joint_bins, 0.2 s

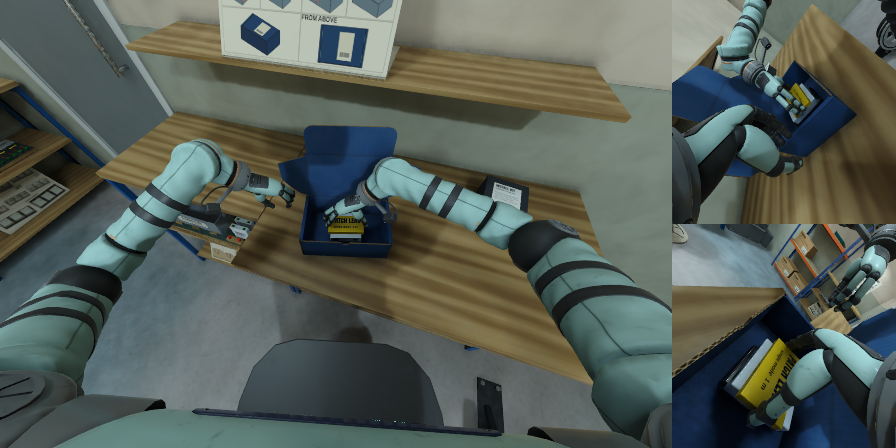R joints 62 32 -59 83 104 -69 -21, 485 1 840, 0 0 -100, -1 100 0, 81, tips 14 -16 101, 18 92 103, 3 91 105. L joints 36 47 -21 104 105 -86 -23, 490 173 912, 19 -8 -98, -14 98 -10, 28, tips 13 -19 104, 18 -60 106, 3 -59 105. Torso joints 249. Base. Head 3 49. Camera 131 5 1363, 56 4 -83, 6 -100 -1

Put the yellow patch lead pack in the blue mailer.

128 128 128 128 128 128 128 255 129 125 126 128 132 127 128 131 127 128 128 128 128 128 128 128 87 128 128 128 128 128 128 128 128 128 128 128 128 128 128 128
